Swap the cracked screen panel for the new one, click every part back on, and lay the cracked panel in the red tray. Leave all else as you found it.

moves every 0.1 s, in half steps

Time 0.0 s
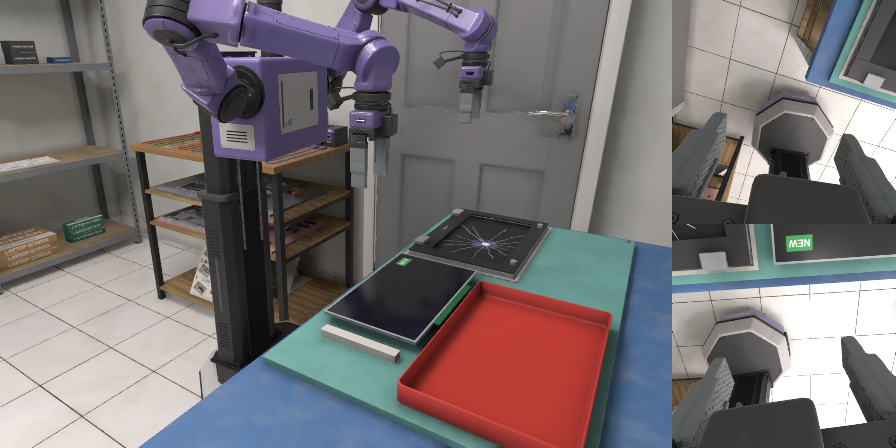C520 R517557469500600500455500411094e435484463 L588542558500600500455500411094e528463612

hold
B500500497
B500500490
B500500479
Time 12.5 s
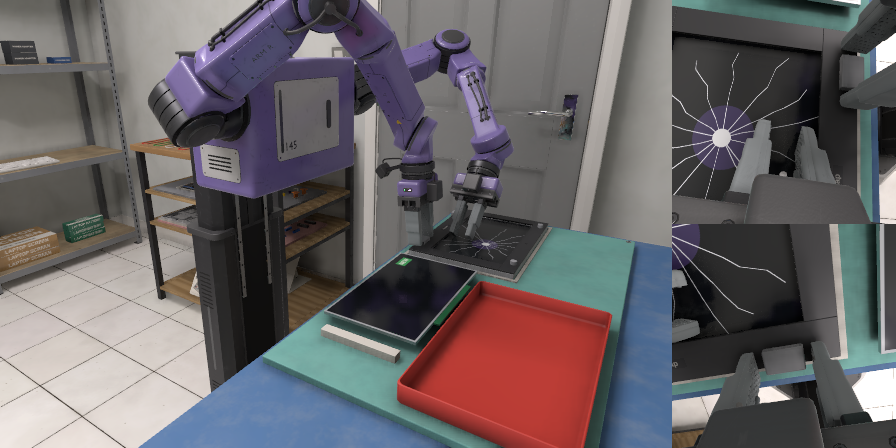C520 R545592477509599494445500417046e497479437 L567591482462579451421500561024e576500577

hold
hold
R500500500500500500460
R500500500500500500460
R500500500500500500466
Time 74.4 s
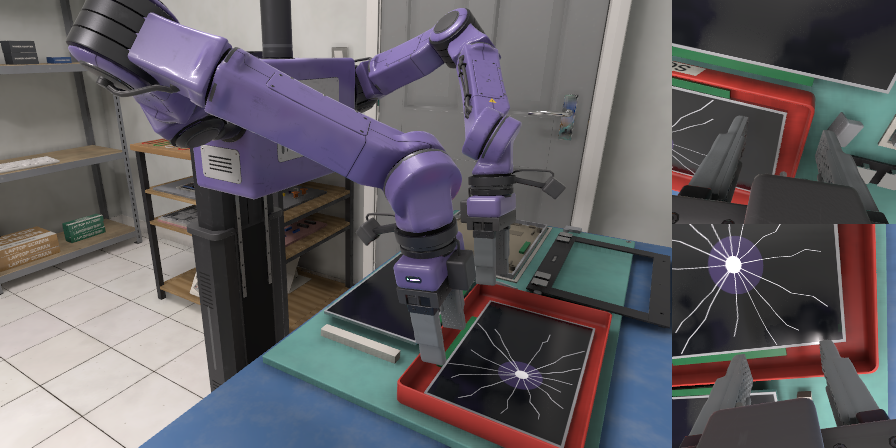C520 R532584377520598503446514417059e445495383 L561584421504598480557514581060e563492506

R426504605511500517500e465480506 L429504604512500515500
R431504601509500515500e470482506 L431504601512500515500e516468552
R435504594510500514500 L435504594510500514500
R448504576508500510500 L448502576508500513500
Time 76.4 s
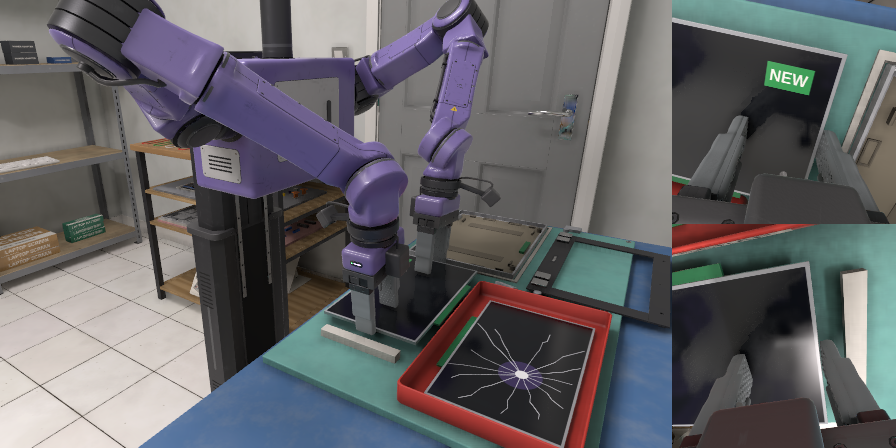C520 R516592403507599512445514418060e442492384 L543592445493599489555513582060e566486515

R504494508 L496494492
R504488508 L494488494
R504480508501500498500 L494478494
R503474507 L494472494
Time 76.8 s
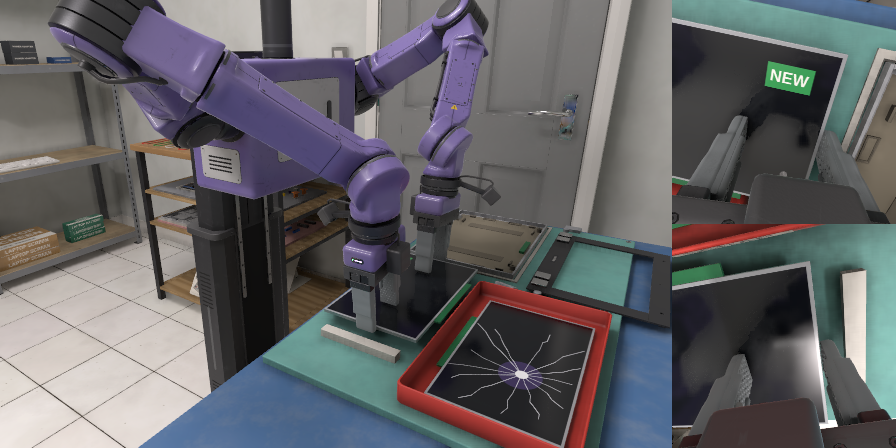C520 R516590403507599511445513418061e442491384 L543590445493599490556512582061e566485515

R503478507 L494478494
hold
hold
hold
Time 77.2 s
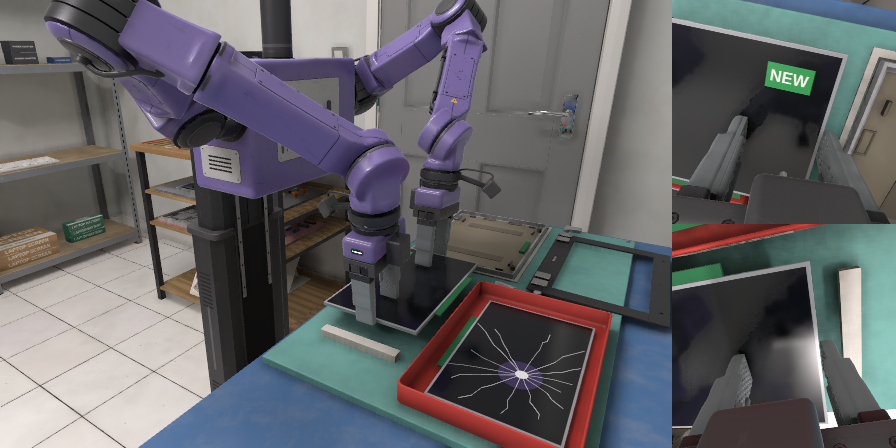C520 R516588403507599510445512417061e441490385 L543588445493599490556512582061e565484516

R514488512504494498500 L497486505498492503500
R527480518504486498500 L496478517498484503500
R546480528504474498500 L498478535496472502500
R562490536501464498500 L500488550496464502500
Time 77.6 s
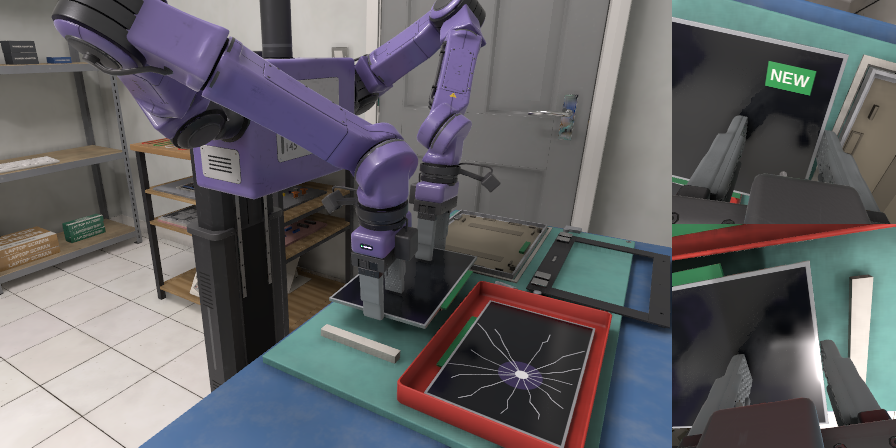C520 R519586404506599511451513414061e444489385 L543586448494599490549512586061e565481519

R574496544501456498500e578512506 L502494559497456501500
R581500549504452498500 L501498560497454501500
R581500551504452498500 L500498558497452501500
R582500554504452498500 L499498557497452501500
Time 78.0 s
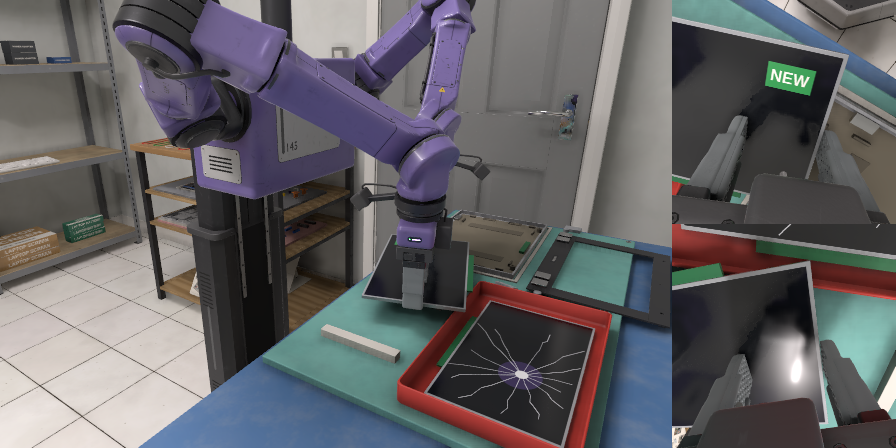C520 R532586411502599512476513404061e459491387 L544586459497599488524512596061e560473524

R581498558504452498500 L499498552497452501500
R582498561504452498500e584528525 L500498550496454502500
R581500563504454498500e583532531 L501498546497454501500e466466516
R581500566504454498500e582534535 L500498543497452501500e461468512
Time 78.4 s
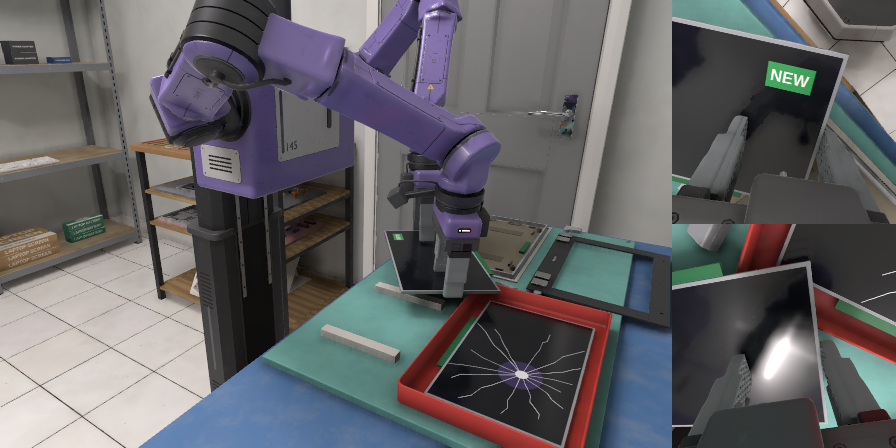C520 R546586419499599513504513401061e474495392 L544586469501599488496512599061e553465527

R579502569503452499500e582534542 L501498542497452501500e457470507
R578500573503452499500 L502498540497452501500
R577500575503452499500 L505498537497454501500
R576500577503452499500 L505498532498452499500
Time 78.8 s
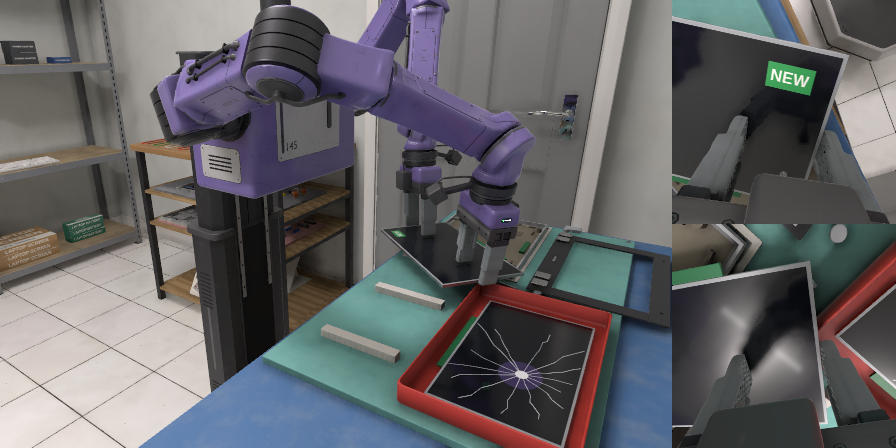C520 R560586430495599512532513406060e488501400 L544586477504599488468512594061e546460528

R575502578503452499500 L507498529498452499500
R573502582503452499500e570548575 L508500527498452499500
R570502582503454499500 L510500525497454498500
R565502584503456499500 L512502522497456498500
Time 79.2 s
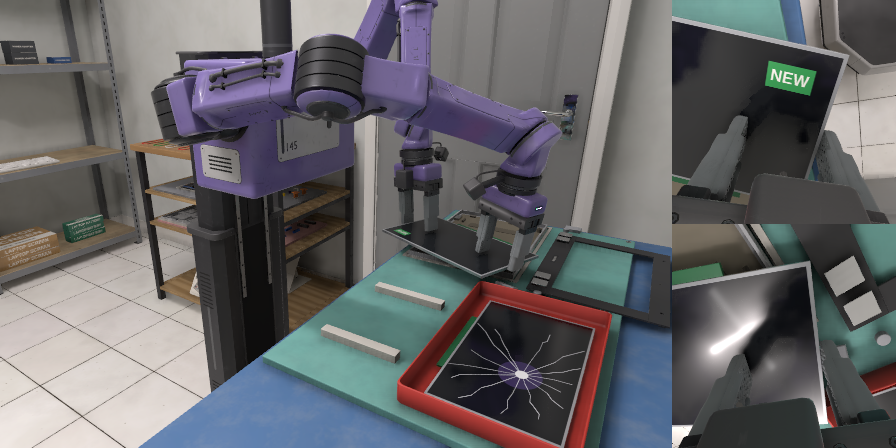C520 R574586442492599510557513419060e501508413 L545586483507599490443512581061e538457527

R552512570503462499500 L511510517497462498500
R534524554503472499500 L511520509497472498500
R517532533 L508526503498484499500
R505530518 L507526497
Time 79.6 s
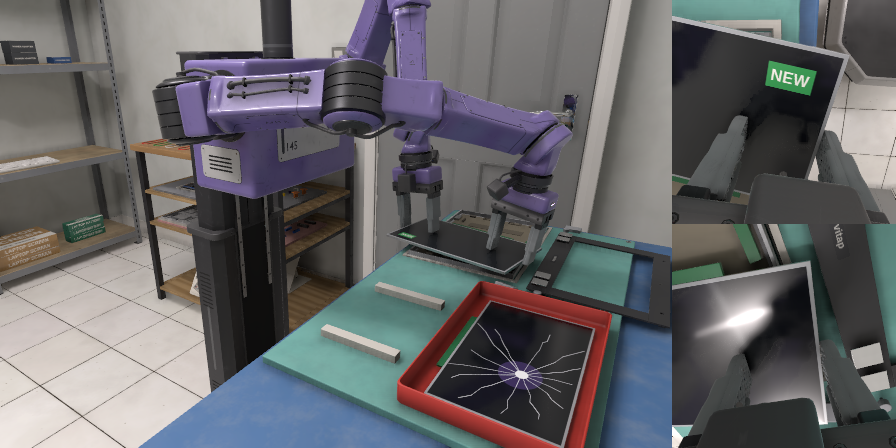C520 R581589451491599509571513430060e508515425 L546589487509599492429512570061e534457523

R501520506 L502518497
R502510501503498502500 L500508500
R503502499 L496500502
R504498498 L494498506
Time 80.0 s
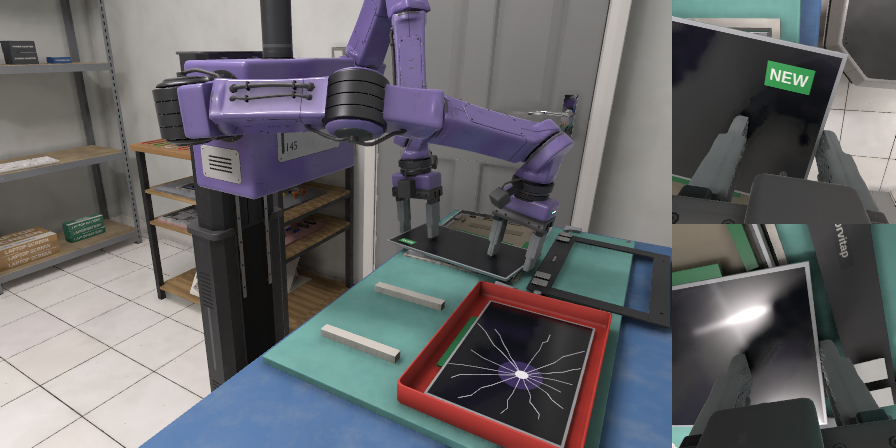C520 R582592452490599510571514431059e508518427 L545592487509599491429513569060e533458520

R505498496
L498500503
R501500498
hold
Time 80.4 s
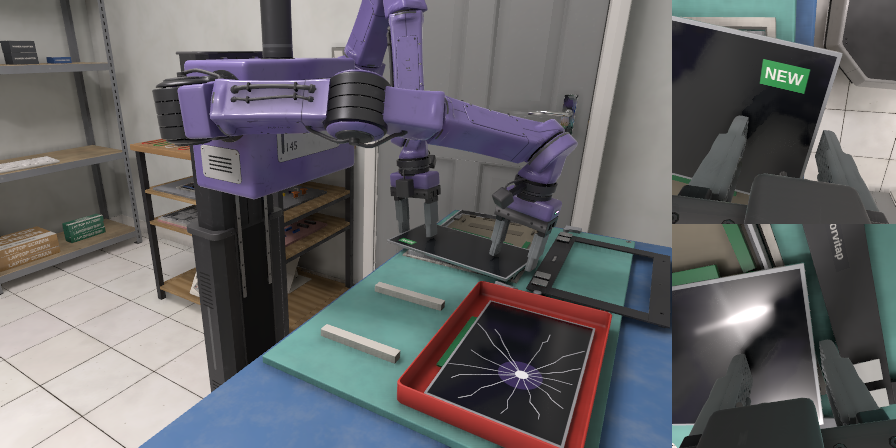C520 R583592451490599510571515431059e509518428 L545592487510599491429513569060e532458519

hold
R494482498498500499500 L506482502
R483466496 L517466504
R453462491497500498500e470446440 L547462509502500504500
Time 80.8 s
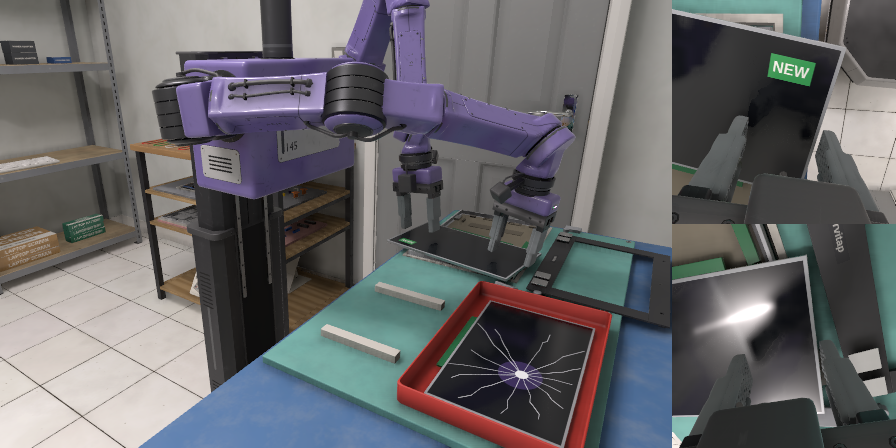C520 R581588451490599509571514431059e508516426 L547588488510599491429513569060e533457523

R422470487496500495500e450436412 L577472515504500505500
R398480490493500493500e434430404 L603482508507500507500
R389486501491500492500 L613486496509500508500
R390490528489500491500 L608492471512500510500
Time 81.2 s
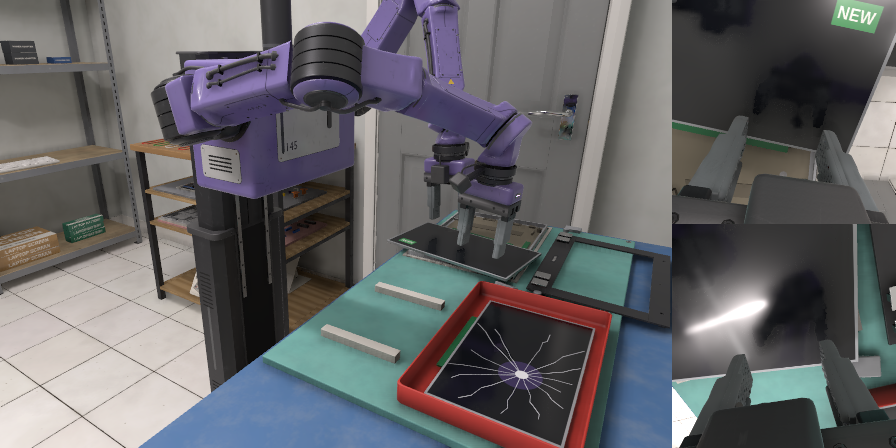C520 R564585450495600505572507431059e498504411 L564585488504600495428507569060e549460537

R397494554488500490500 L601496449512500510500
R405498574488500490500e478440507 L592500429514500512500
R413502581489500488500e491446525 L586500418512500510500
R431504593489500488500e510456547 L568502404512500510500
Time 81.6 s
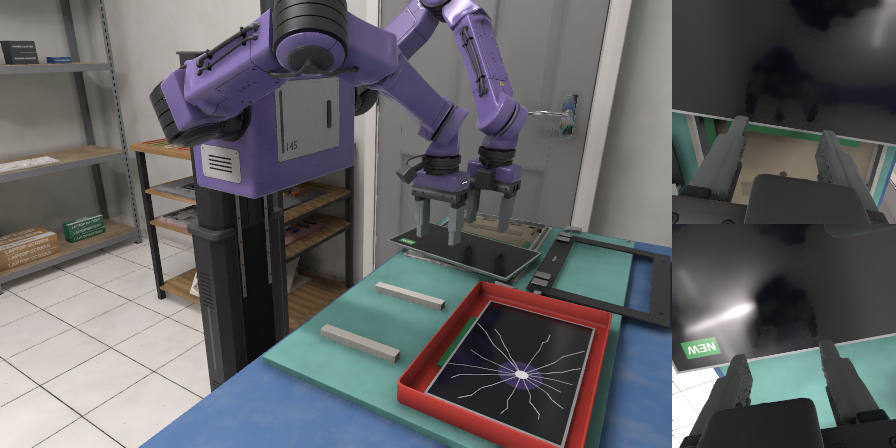C520 R548584462503600497572496431059e493492410 L580585476497600503428495569060e562470534

R452506602489500491500 L548504395511500509500
R479508608491500492500 L520508391508500510500
R500508605493498493500 L498510394507500507500
R509508588494498494500e534502575 L489510411504500505500
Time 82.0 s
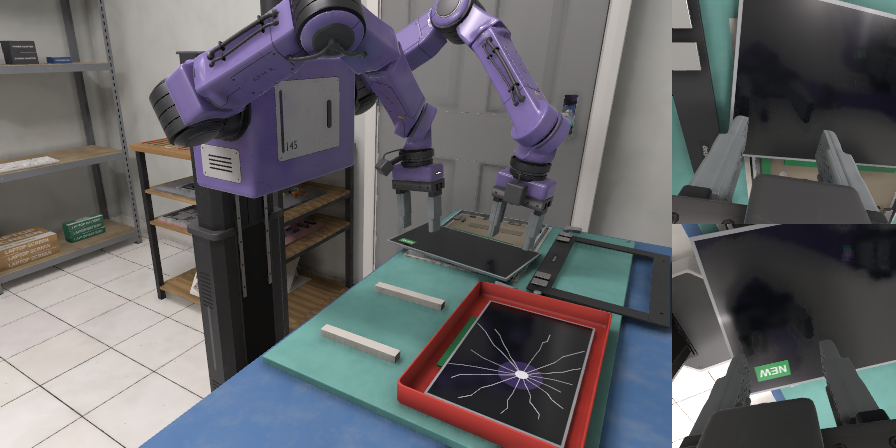C520 R544586481509599491572488431059e498487424 L584586458491599509429487569060e566482519

R507506565 L486506433
R503504535499500497500 L490504460
R502500516 L495500482500500500500
hold
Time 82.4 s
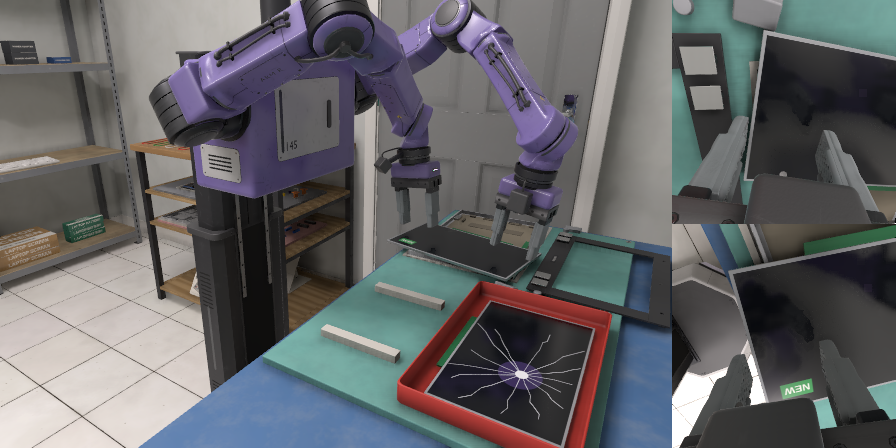C520 R545586487510599490572486432059e502488432 L583586451490599510429486569060e565486512

hold
R500500500
R500504500 L498504499
R502516501500502500500 L498516499
R502530501 L498530496
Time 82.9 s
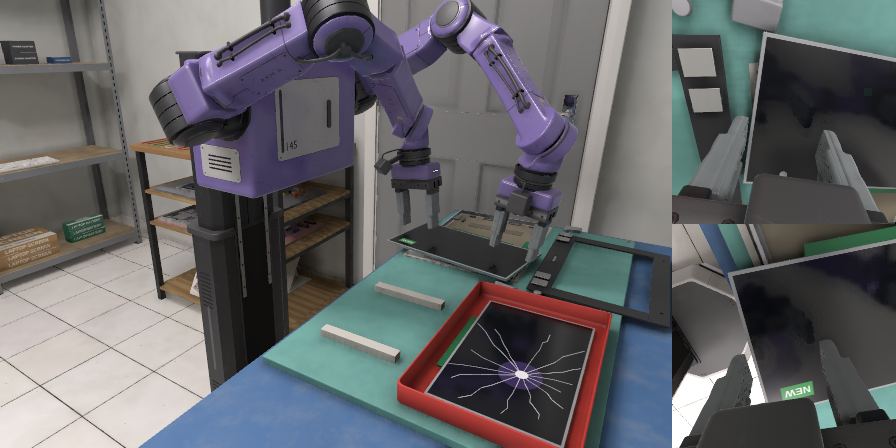C520 R545588487510599491571486431059e502488432 L582588451490599510429486569060e565487512

R502532501 L499532497
R500526500 L499526497
R501512498 L499512502
R502504497 L496504502
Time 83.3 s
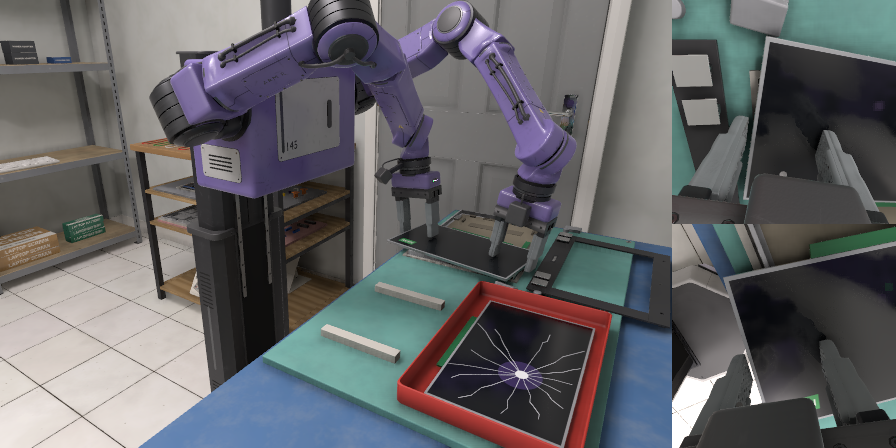C520 R545592487510599491571486431059e503490433 L582592451490599510429486569060e565489510

R505500496 L494500506
R506500494 L494500506
R506500494 L494500506
R507498493 L493498507
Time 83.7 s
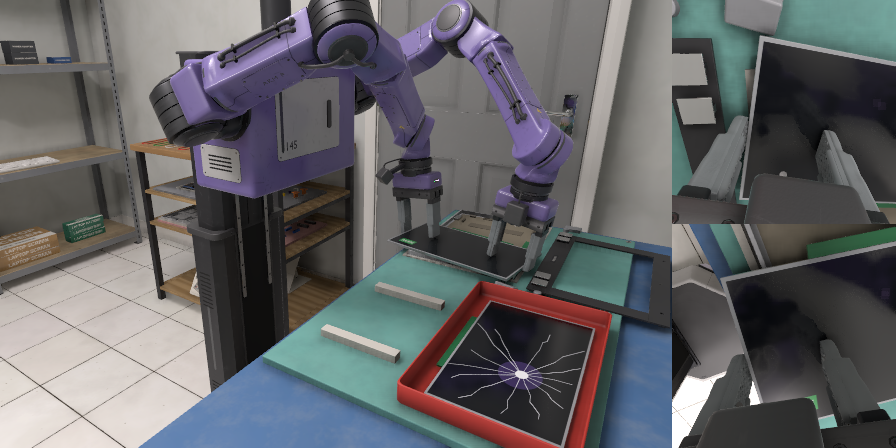C520 R546592487510599491571487431060e503491433 L582592451491599509429487569060e565489511

R507494493 L493494507
R507488493 L492490504
R507480493e494494494 L492482504
R506474492e493490493 L492478504
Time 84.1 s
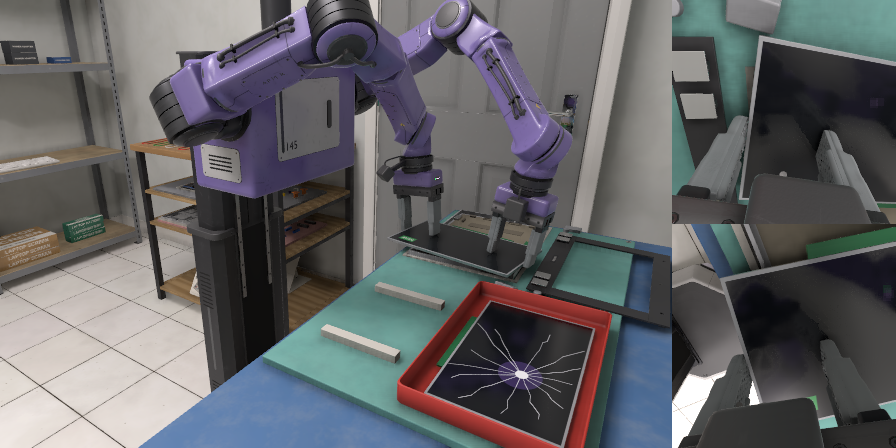C520 R546590487509599492571488431061e503490432 L582590452491599509429488569061e565487512

R507478493e493492496 L492482504
Re496492499
hold
hold
hold
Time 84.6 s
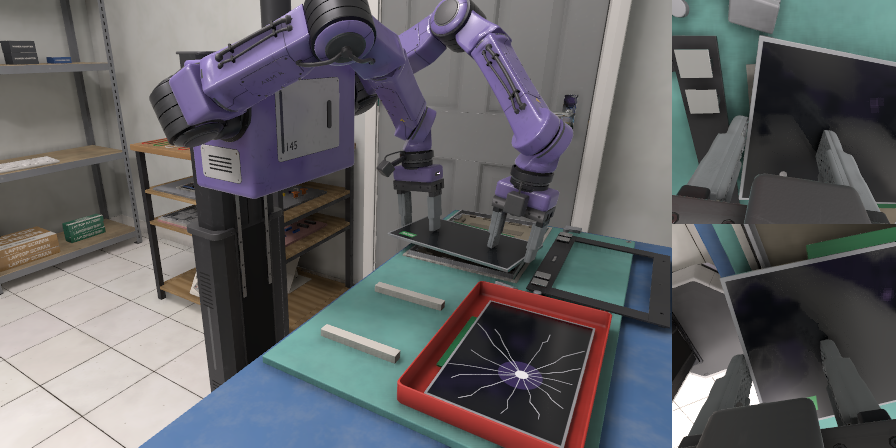C520 R546588487509599492571488431061e502490431 L582588451491599509429488569061e564486513

R504496491497492498500 L500502514502494504500
R502496487497484498500 L507502522504484505500
R501496484497472498500 L518502534504472505500
R502498479499464497500 L525502543502464504500
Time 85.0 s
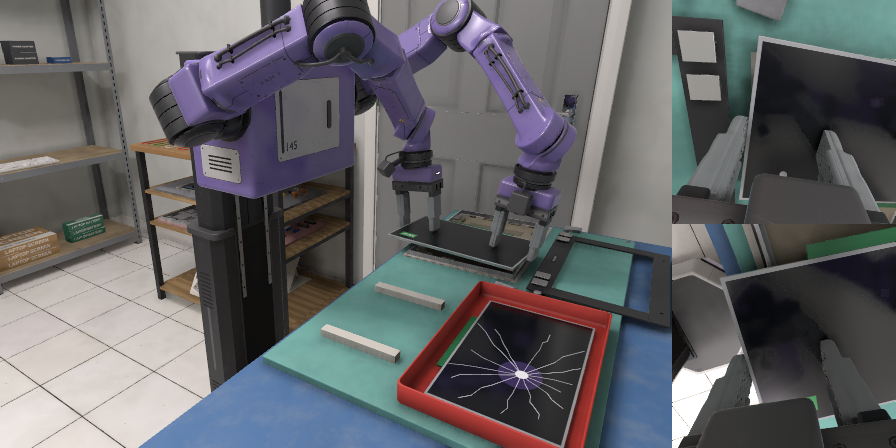C520 R545588486509599492577488437061e502490430 L584588454490599508423487563061e565486514

R501498477499458497500e492514461 L527502549502458504500
R502498475498456496500e492516458 L525502550503456502500
R505496474498456496500e490516460 L523502551503456502500
R508496474498456496500e491516463 L521502552503456502500
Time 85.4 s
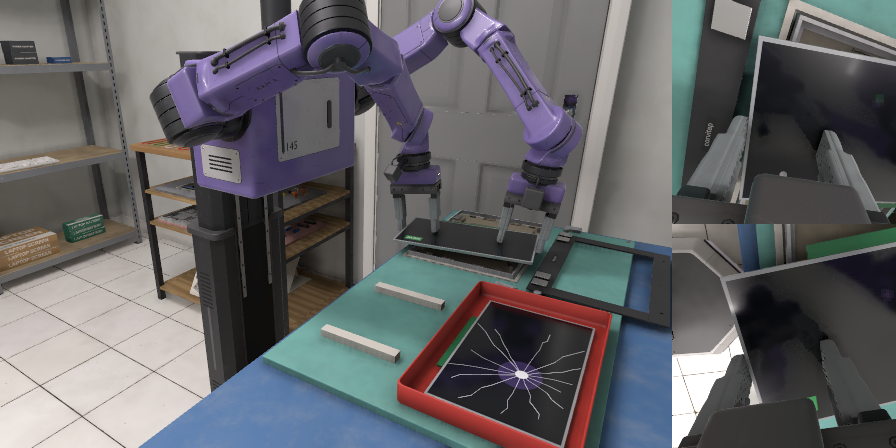C520 R544588483511599496590488459061e500493423 L590588462488599505410487541061e567483519

R510496473498456496500e490518465 L518500553502456504500
R513498473498456496500e490520465 L515500553502456504500
R516498472498456496500e489520466 L512500554502456504500
R519496472498456496500e489522466 L511500553502456504500
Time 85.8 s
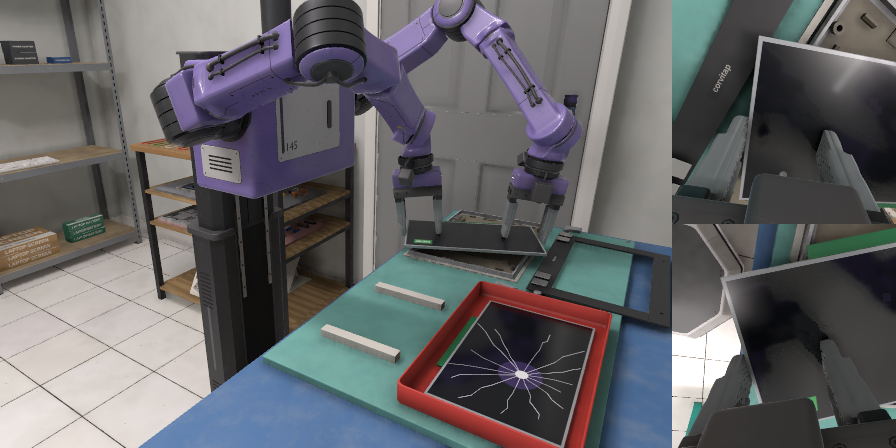C520 R545588479512599499598488485061e498496416 L595588470487599502402487516061e567480525

R520496473498456496500 L508502553502456504500
R524496475498456496500 L505502554502456504500
R527496474498456496500 L502500552501456503500
R528496475501456496500 L499500552499456504500
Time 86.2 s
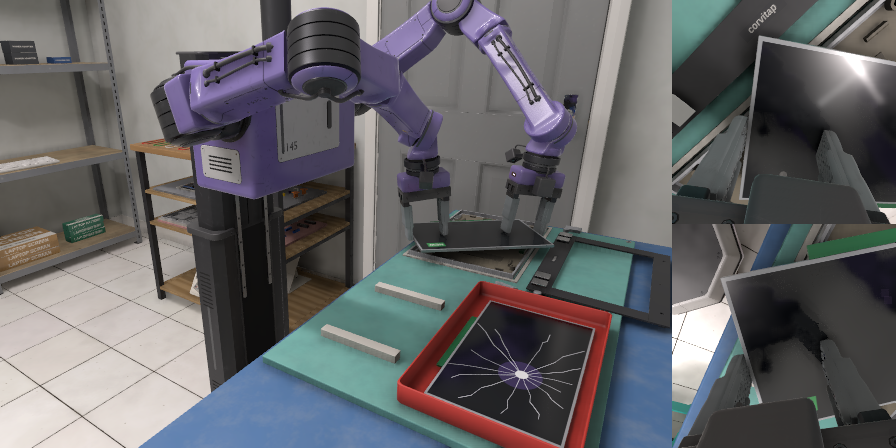C520 R547588475511599501599489512061e497500411 L597588480487599498401487489061e567477530

R530496477501456496500e492530473 L497500551499456504500
R534496477501456496500e494534477 L494500549499456504500
R536496478501456496500e494532479 L492500548501456503500
R538498479501458496500e497530486 L491500547501456503500
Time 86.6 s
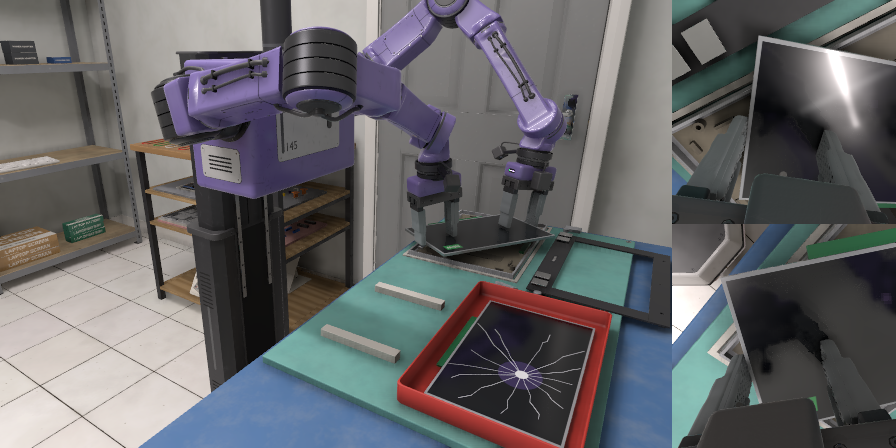C520 R552588470510599505592489538061e496506407 L598588489488599494408487463061e565473535

R540496483501458496500e499530490 L487500544499456504500
R542496484501456496500 L486500543499456504500
R542496487501456496500 L484500542499456504500
R544496488502456497500 L482500538499456504500
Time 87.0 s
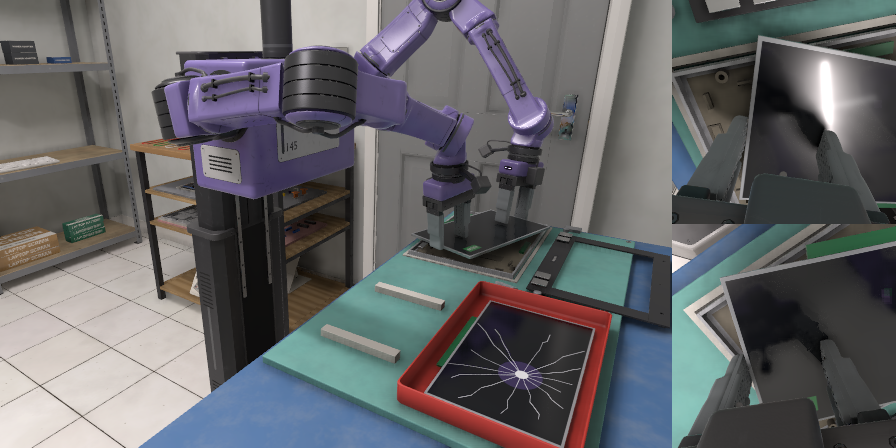C520 R558588467509599507579489561061e496511405 L598588497490599491421487440061e563470539

R544496491502458497500 L481498536499456504500
R545498494502458497500 L481500533498458503500
R539502499503464495500 L482504527498464503500
R531506501503474495500 L483510518498474503500
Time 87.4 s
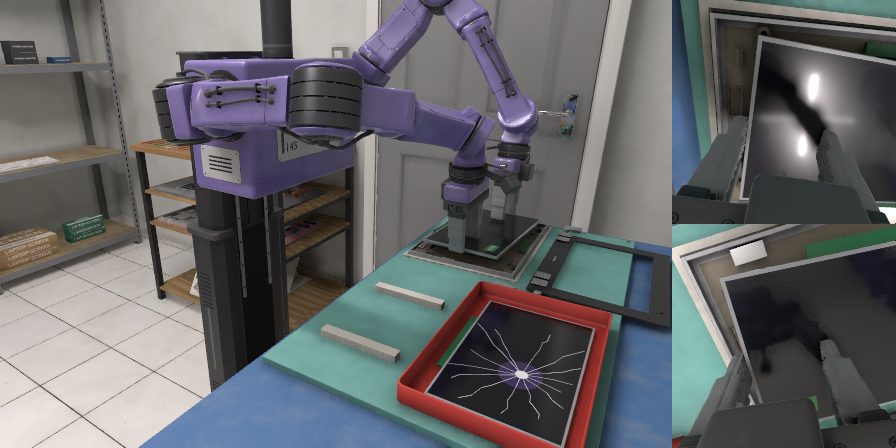C520 R564588464507599509561489579061e498515407 L596588504492599489439487422061e560467541

R519516503502484497500e505530503 L488518507499484502500
R513522506e506526506 L490524501
R506518509 L493520496e514512500
Le510510507
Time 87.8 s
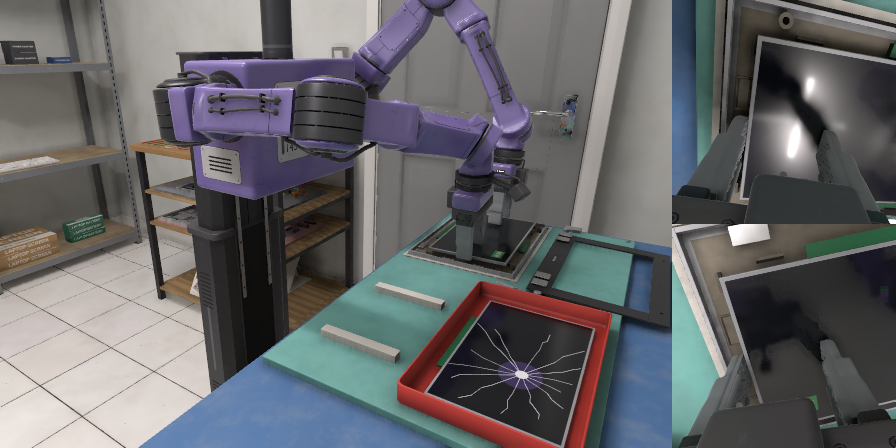C520 R567592464506599509555489583061e499519408 L595592506493599489445487417061e560468540

hold
R502498508
hold
R503498507
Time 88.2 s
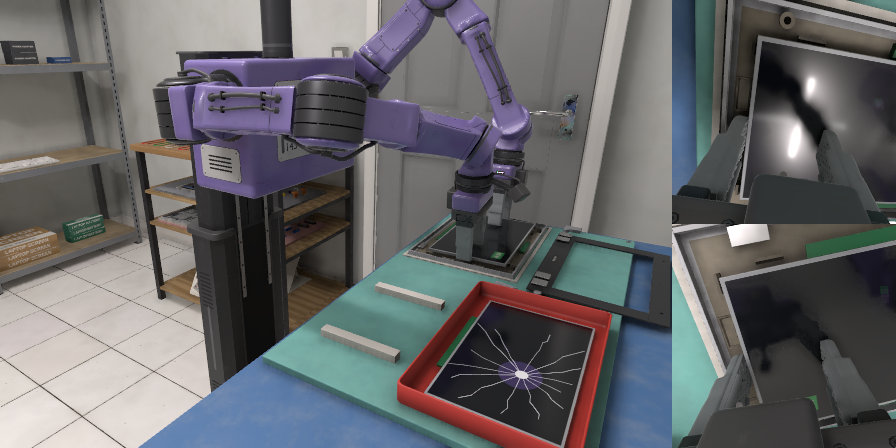C520 R567592464506599509555489583061e499518408 L595592506493599489445487417061e561468540

R503500507504502498500 L496500492498502503500
R502502508 L496502492
R502504508 L496504492
R502506508 L496506492499502502500
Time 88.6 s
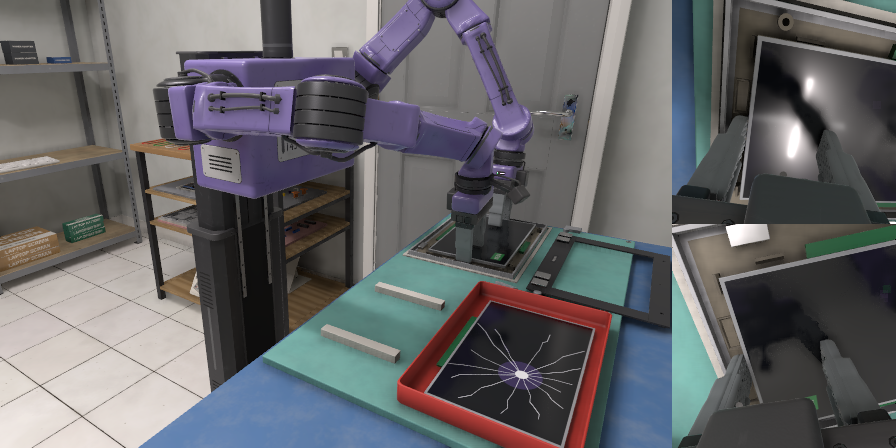C520 R567593464507599510556488582061e499519408 L595593505493599489445487418061e562469540

R502504508 L494506494
R501504510504500498500 L492504494
R498502511 L491502496
R498502511 L489504498
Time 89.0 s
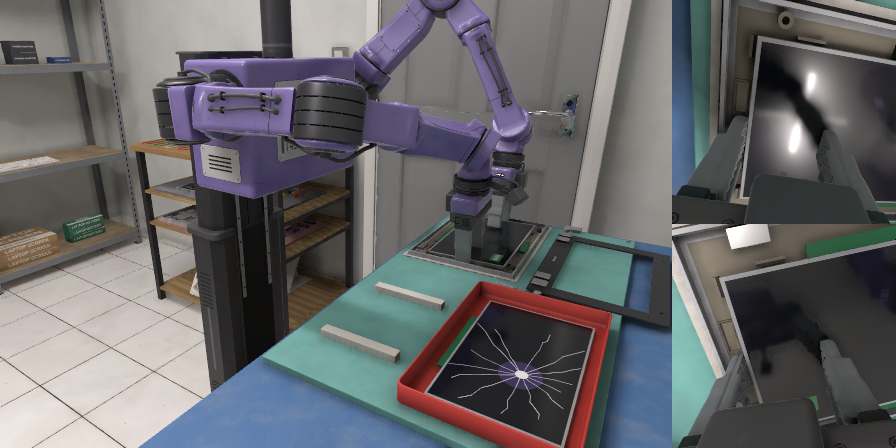C520 R566594464507599510556488582061e499519408 L594594506493599490444488418061e562469540

R499502512
R501500510
hold
L493500496498500503500
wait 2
R498500506 L494500498
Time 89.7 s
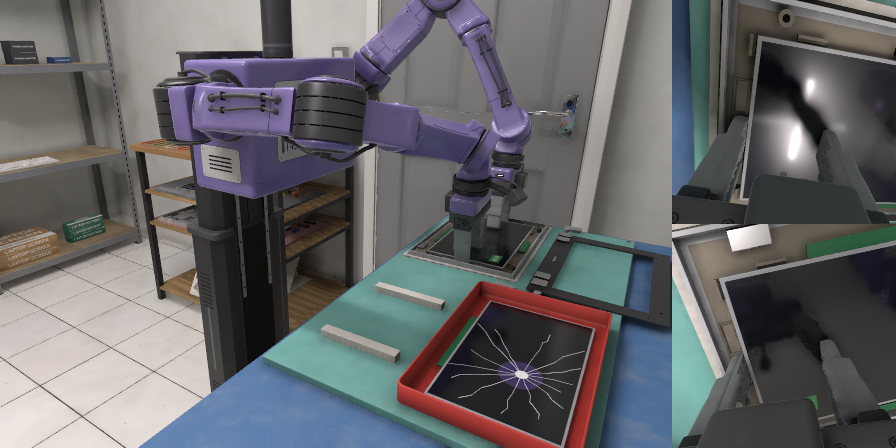C520 R566594464507599510556488582060e499519408 L594594506493599490444488418061e562469540

R496500502e496512492 L496500502
R494500501e490512486 L499500504
R492496497 L500496507
R494476498 L502478508
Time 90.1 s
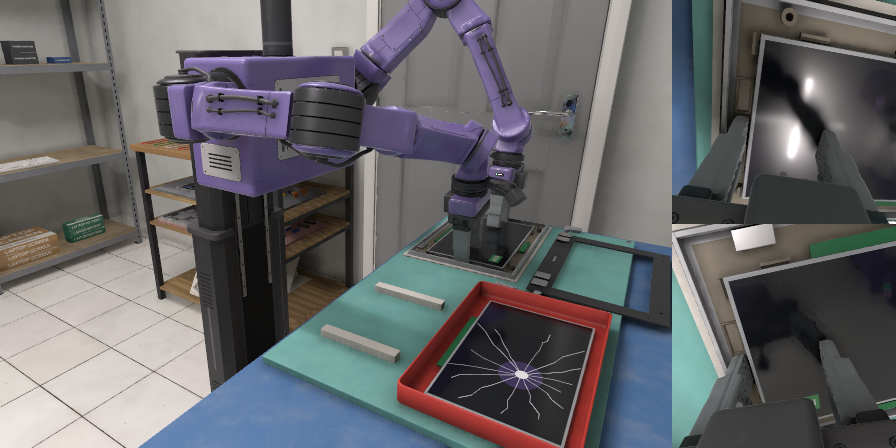C520 R565593464508599511555487582059e498520406 L594594506492599489444486418060e563469541

R497456498503504499500 L503456502497502501500
R506452492506514502500 L509452494497514498500
R512464482509526504500 L515464484492526497500
R518484473512536508500 L524484478489536495500
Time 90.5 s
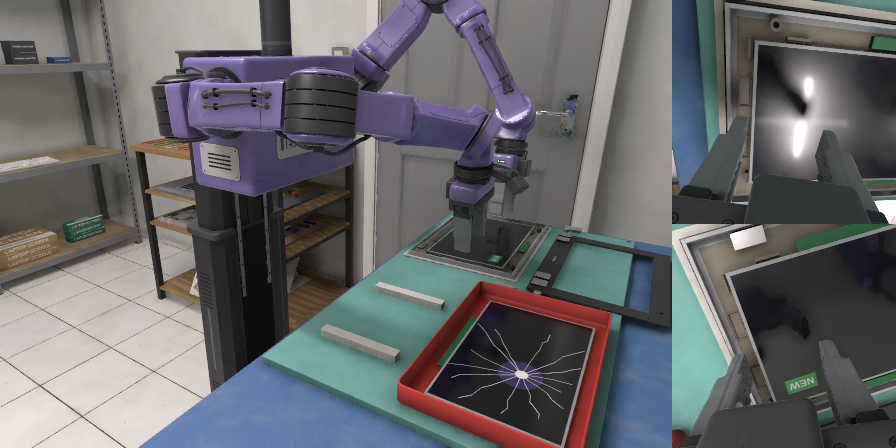C520 R566586462508599514563485576059e496516405 L596586505492599487436485424060e560466544

R524494468512542508500 L531494475487540494500
R525500469512544508500 L530500477487542494500
R523500469512544508500e493506493 L528498475487544494500
R522498471513544509500e494512494 L528498475487544494500
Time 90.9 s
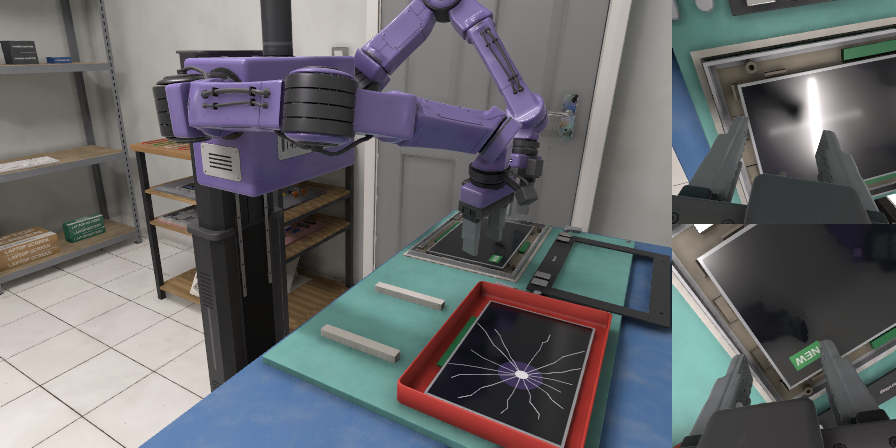C520 R570586456507598519582483555059e496516404 L601586501491598481419482445060e564470550

R523498469513544509500 L528498475487544494500
R524498468513544509500 L528498475487542494500
R524500468512544508500 L528500475487542494500
R523500469513544506500 L528500475486544493500
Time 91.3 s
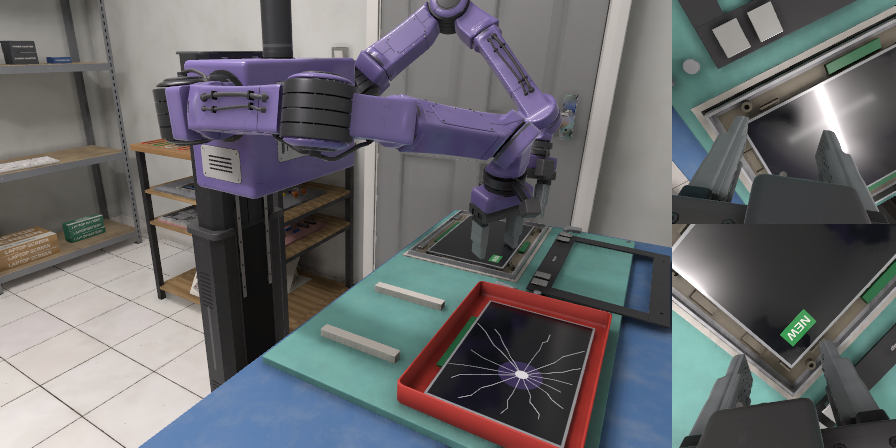C520 R575586451508597525594485530059e495517403 L607586496489597476406482470060e569476554

R523498469513542506500 L528500475486544493500
R524498468513542506500 L528498475487544494500
R525500469512544508500 L528498475487542494500
R524500468512544508500e499512497 L528500475487542494500
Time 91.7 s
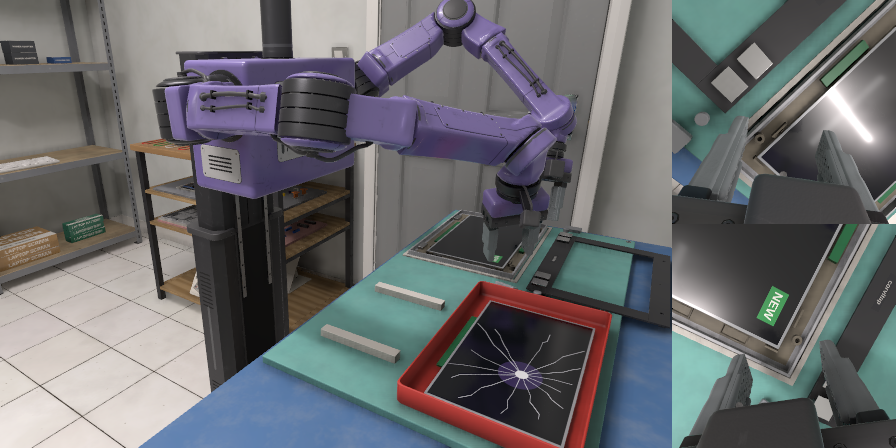C520 R579586445511595530599488502059e495517403 L611586492485595472401484497060e574483557

R525498469513544509500e498510499 L527500477487542494500
R524498468513544509500e497510498 L527500477487542494500
R524498468513544506500 L527498477484542495500
R524500468513544506500 L528498475484544495500
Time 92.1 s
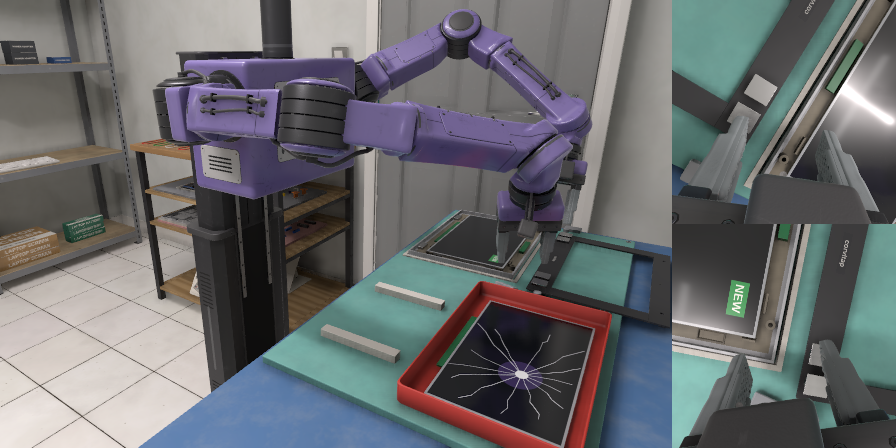C520 R583586440515593534597493475059e495519403 L616586488481593468404488524060e578490558

R524498468512542508500 L527498477486544493500
R525500469512542508500 L527500477487542494500
R523500472512540508500 L524500478487538494500
R518500476508532506500 L519500482491532496500
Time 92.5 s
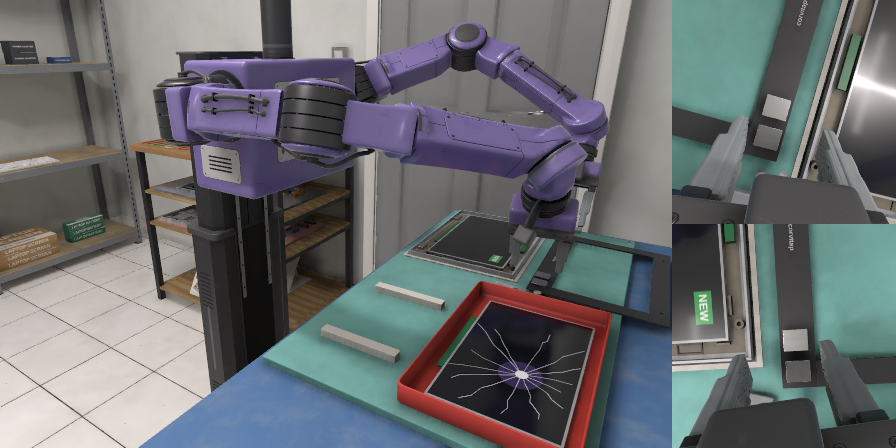C520 R587585434520591536587501451059e495519403 L621586484476591467413494549060e581497555

R512498482507524504500 L513498487492524497500
R507498490 L507498493
R502498497503506499500
hold
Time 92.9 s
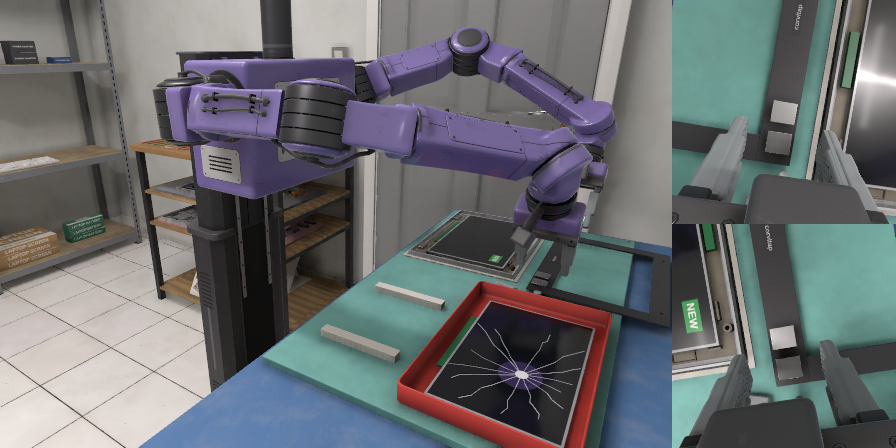C520 R589585433521590537583503444059e495519403 L622585483474590467417496556060e582500554

R500500500
hold
R500502500500500500478 L500502500500500500478
R500516500 L500516500
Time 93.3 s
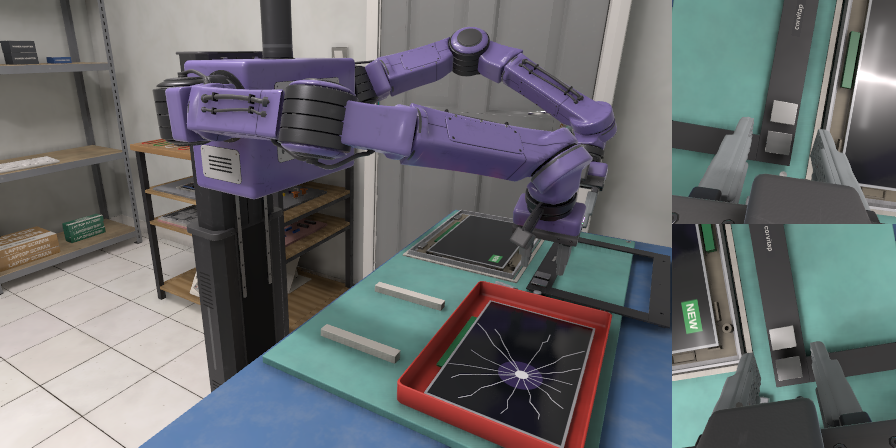C520 R589585433522590537583503444037e495519403 L622586483474590467417496556038e582500554

R499530497 L500528500
R499536497 L501534498501498498500
R501528498 L501528498
R500516500 L500518500
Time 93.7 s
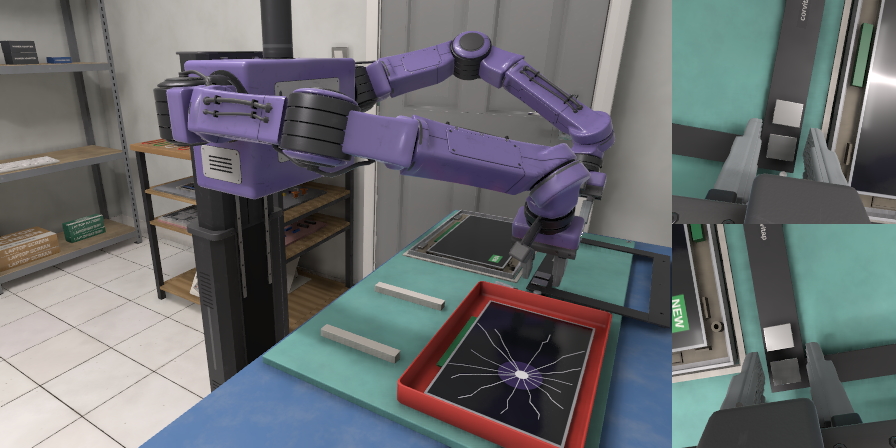C520 R589591432522590537583503444037e495522404 L623591483474591467417497555038e583502552

hold
hold
R500500500
hold
R500500500499500502462 L500498500500500500462
